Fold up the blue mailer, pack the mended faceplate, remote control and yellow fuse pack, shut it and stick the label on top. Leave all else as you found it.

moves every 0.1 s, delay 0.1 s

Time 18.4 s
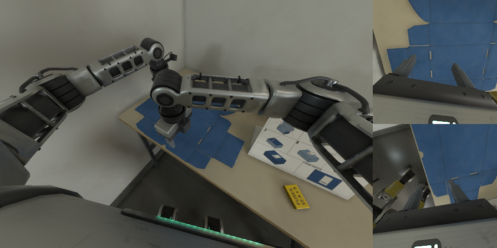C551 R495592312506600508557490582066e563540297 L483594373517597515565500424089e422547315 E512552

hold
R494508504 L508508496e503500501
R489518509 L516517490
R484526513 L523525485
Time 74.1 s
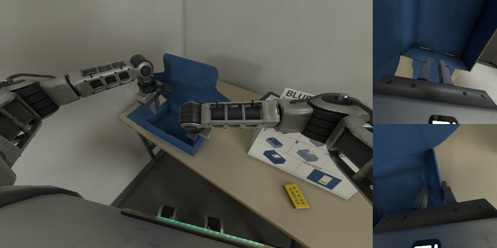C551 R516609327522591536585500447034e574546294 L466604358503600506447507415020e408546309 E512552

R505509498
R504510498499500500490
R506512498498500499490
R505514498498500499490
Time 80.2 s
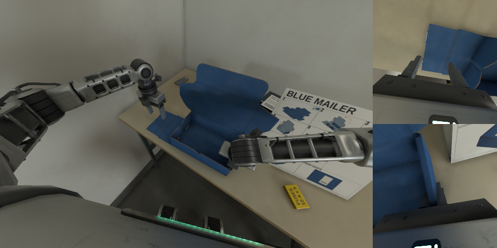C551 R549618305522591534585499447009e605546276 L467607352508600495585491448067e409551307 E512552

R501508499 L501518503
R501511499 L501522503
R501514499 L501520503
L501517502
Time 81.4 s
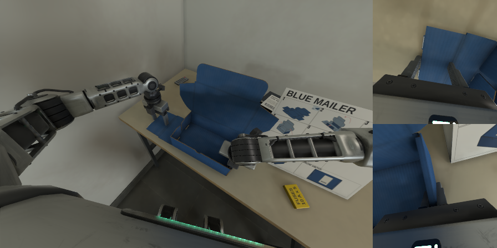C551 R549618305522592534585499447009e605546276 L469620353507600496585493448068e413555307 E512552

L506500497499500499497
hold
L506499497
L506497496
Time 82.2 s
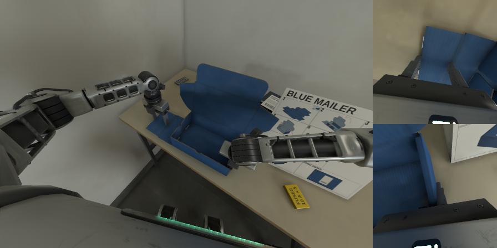C551 R549618305522592534585499447009e605546276 L470617353506600497585494448066e413554308 E512552

L511487494
L513485493
L515485492
L517486490
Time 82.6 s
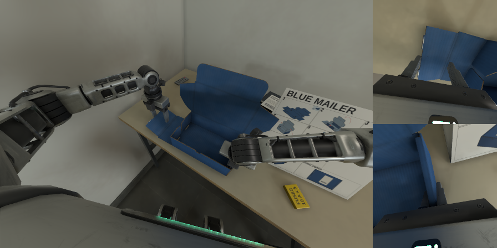C551 R549618305522592534585499447009e605546276 L471610352505600497585494448066e413552309 E512552

L519487489498501497481
L520490489
L521494488497501497472
L520501489
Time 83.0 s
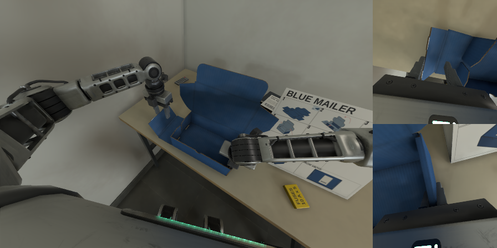C551 R549618305522592534585499447009e605546277 L476602349505600498585494448034e415550311 E512552

L518506490
L512508494
L505509498499501498500
hold
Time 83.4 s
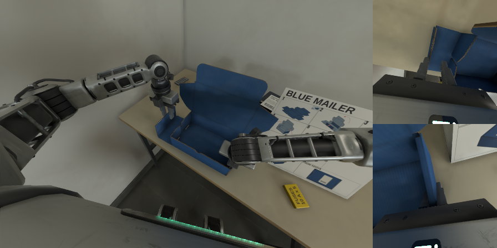C551 R549618305522592534585499447009e605546277 L482601346506600496585493448030e416551311 E512552

hold
hold
L497500504500500499497
L491494507502500498490
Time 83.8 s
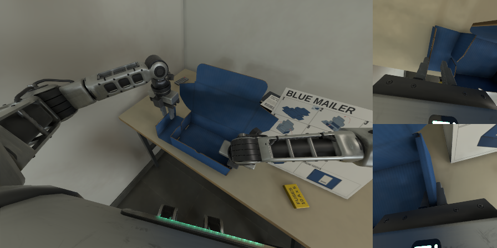C551 R549618305522592534585499447009e605546277 L482601346507600496585492448030e416551311 E512552

L485494513508500496500
L479499516513500495491
R501514499 L476503518515499494500e469495481
L476504519515499494495
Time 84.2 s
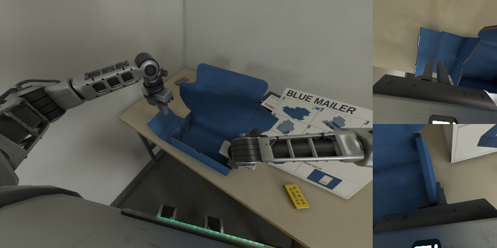C551 R549618305522592534585499447009e605546276 L474600351512599510585495447011e405549305 E512552

L476505519515499494500
L477508518515500494495
L482518514511500495500
L489528509506499496500
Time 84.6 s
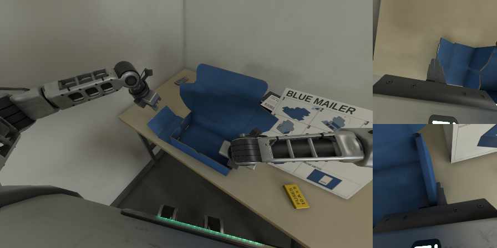C551 R549618305522592534585499447009e605546276 L464603359521593531585499447000e395549296 E512552

L495532505503499497500
L499530501500500497500
L507519496496500493500
L514507492493500488500
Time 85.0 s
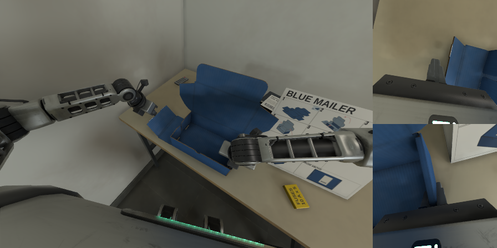C551 R549618305522592534585499447009e605546276 L462615360526590534585495448000e395553294 E512552

L518497490491500486500
L521490489490500485500
L523486488491500486500
L524485487493500488500
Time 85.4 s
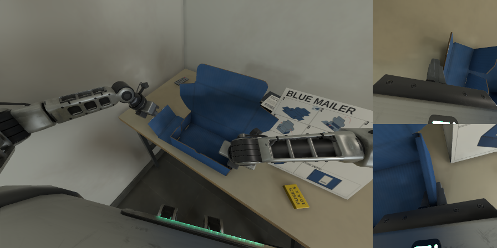C551 R549618305522592534585499447009e605546276 L470612355545587522582470450000e395554293 E512552

L524484486495500492500
L524482486
L524479486501501502500e504494508
L524478486504501506500
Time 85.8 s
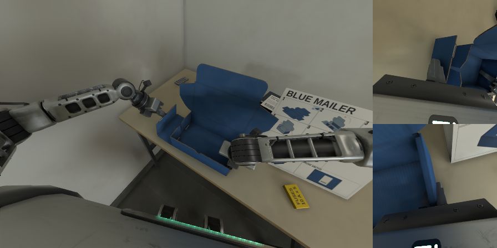C551 R549618305522592534585499447009e605546276 L480604349552583518578461452000e396553295 E512552

L526480486505500509500
L527483485506500511500
L528488485506500511500
L527492485506500509500
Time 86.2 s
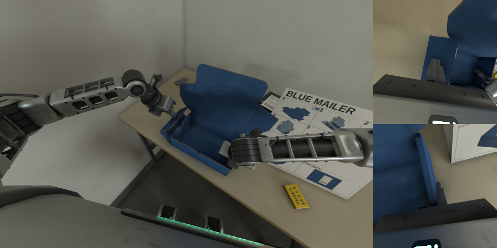C551 R549618305522592534585499447009e605546276 L491596342540588525583477449000e404553303 E512552

L517497491504500505500
L506500498
hold
hold
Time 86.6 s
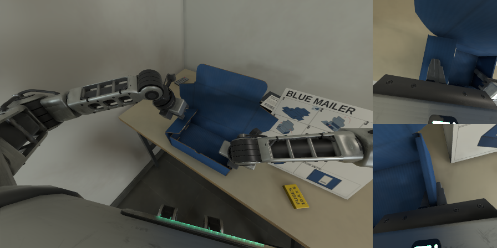C551 R549618305522592534585499447009e605546276 L497594338535589529584484448000e409554305 E512552

L499505502501500504540
L499509502502500505540
L506510498498500498540
L512509494493500490535
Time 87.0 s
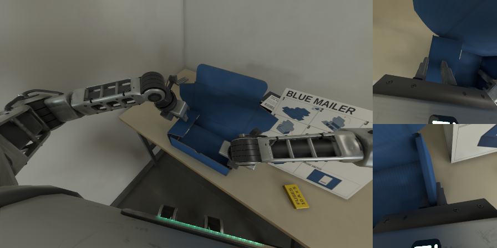C551 R549618305522592534585499447009e605546276 L498597338533590529584486448040e410555306 E512552

L513509493491500486500
L511509494493500487491
L506509497498500497500
L502509500504500507500
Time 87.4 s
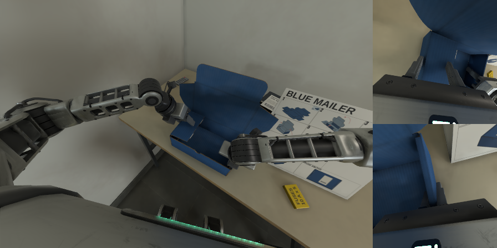C551 R549618305522592534585499447009e605546276 L502600335546586522581470450057e408558303 E512552

L501510501507500511500
L500511501507500512495
L500511502506500510500
L500511501504500508497
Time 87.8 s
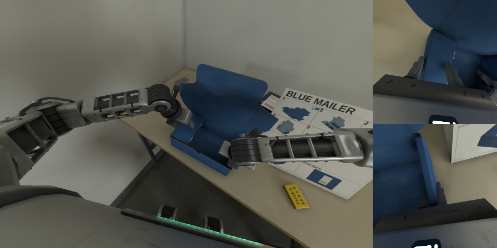C551 R549618305522592534585499447009e605546277 L502604335531590531585488448052e414560306 E512552

L499511502503500506500
L499512502502500505494e505500503
L497511503502500504500
L497510503502501504490
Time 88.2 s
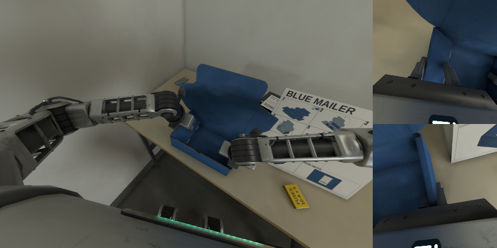C551 R549618305522592534585499447009e605546277 L501608336524590535585498448043e416560307 E512552

L495509504
L496509503500500501489
L495509504
L496510503499500500490
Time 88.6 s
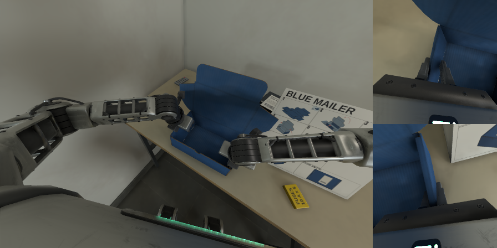C551 R549618305522592534585499447009e605546277 L499610337523590537585500447025e416560306 E512552

L494513504499500501490
L495515503500500502491
L496515503
L498515501499499502497
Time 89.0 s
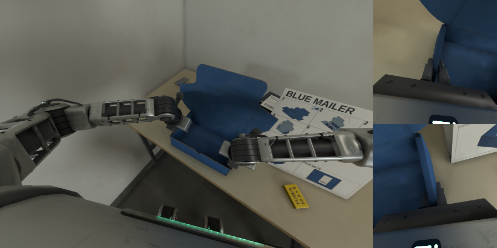C551 R549618305522592534585499447009e605546277 L498612338523590537585501447012e415561306 E512552

L498513501
L498512501
L499511501
L499510501
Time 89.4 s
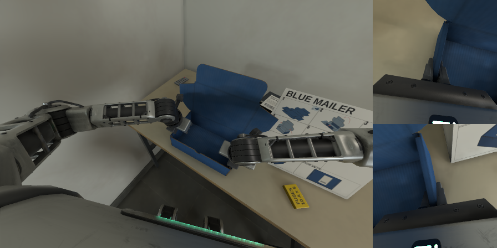C551 R549618305522592534585499447009e605546277 L498614338522590537585501447010e415561305 E512552

L499512501
L498515501
L498516500
L497518500
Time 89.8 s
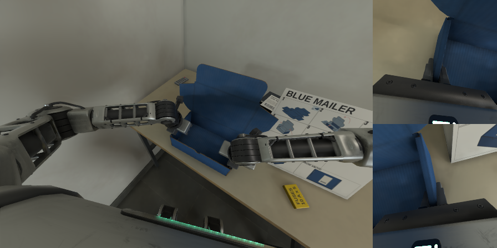C551 R549618305522592534585499447009e605546277 L498617338522590537585501447009e415562305 E512552

L496519500
L496522499
L496522500
hold
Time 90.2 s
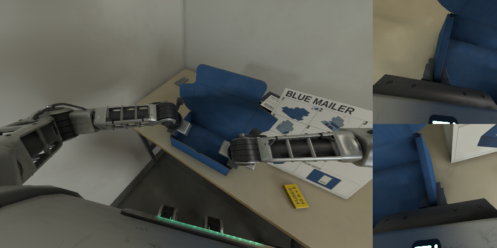C551 R549618305522592534585499447009e605546277 L497618339521591536585501448010e415563305 E512552

hold
R501507501502500498511 L498511500501500499510
R501499503502500499518 L499503500501500499517
R501487504503500499500 L500492501
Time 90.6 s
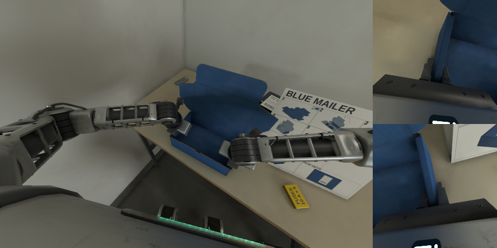C551 R549618305521592533585499448027e605546276 L497618337521592534585500448027e415563304 E512552

R501473505e500485504 L501481501502500498500
R500459502e503477504 L501467501
R500451501501500500505e504473502 L500458500502500499503
R502449498500499500500e506471499 L499453499
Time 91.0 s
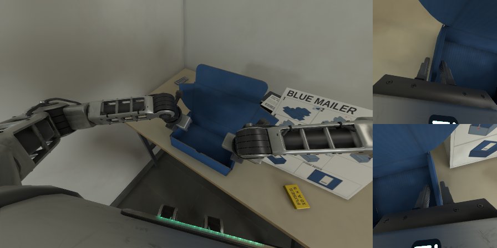C551 R549604306522591536585500447032e606540277 L497607337522591535585500448030e414560305 E512552

R504449496500498499504 L496453497500501500500
R506449494500497499500 L488455491500502501500e490476505
R508450493500497500505 L481458484500503502500
R508450492500497500500 L478460481501504502500
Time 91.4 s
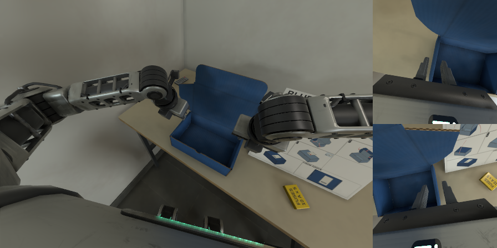C551 R551578303521590537587500451041e611525273 L493585333522591536584501445030e410548308 E512552

R508450492499496500504 L477461480501504502500
R509450492499496499500e510472484 L477462480500503502500
R510450491500496499508e510471481 L477462480500503502503
R512452488500494500500 L477461480500504502500
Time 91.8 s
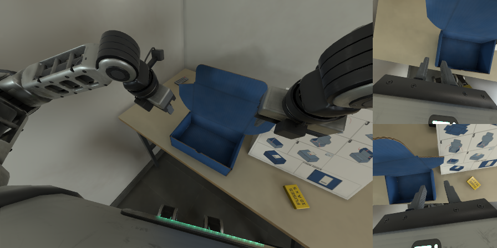C551 R555556299519590538590500456053e616512266 L482567325522591536581504441032e402539305 E512552

R515454486499493500511e513479470 L477461480500504502500
R519459482499492499500e516485465 L477461480500504502500
R520467480499491499508e516494464 L477461481500504502500
R519479481499491500500 L478462481500503502500
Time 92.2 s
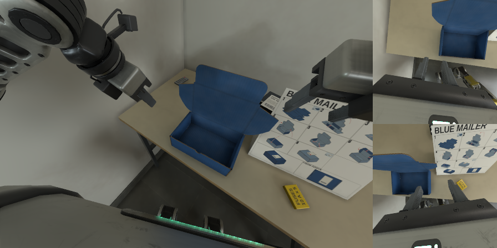C551 R563538292514591540595499468072e622506251 L472550316522591535577507436033e395530301 E512552

R517490484500492500500 L479464482500503502500
R510497491 L482468485500503502500e489476486
L486475488500503502500e489481488
L491486493
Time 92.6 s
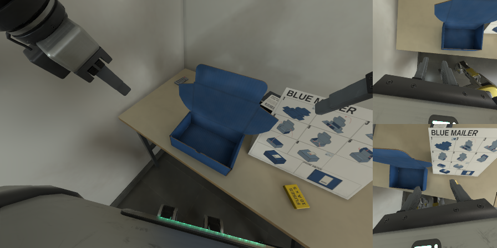C551 R567535287511591541597499475072e625508243 L464536309520591535574509433033e390521296 E512552

R500501501499500500500
hold
L501500500
hold
